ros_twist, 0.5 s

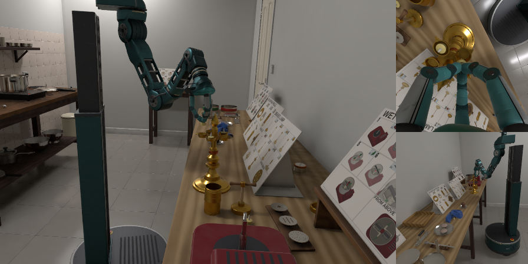R 333 -367 284, 7 -4 -100, -16 99 -5, 0, tips 0 -9 152, 6 3 152, -8 5 152. Base. Camera 53 -1450 535, 23 94 -26, 97 -23 4

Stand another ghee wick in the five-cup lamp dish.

twist: {linear: {x: -0.002, y: 0.000, z: -0.068}, angular: {x: 0.00, y: 0.02, z: 0.00}}
gripper: {position: 0.000}
thumb: {thumb_x: 0.000, thumb_y: 0.000, thumb_z: 0.000}
index: {index_x: 0.000, index_y: 0.000, index_z: 0.000}
middle: {middle_x: 0.000, middle_y: 0.000, middle_z: 0.000}
cmd_vel: {linear: {x: 0.000, y: 0.000}, angular: {z: 0.000}}
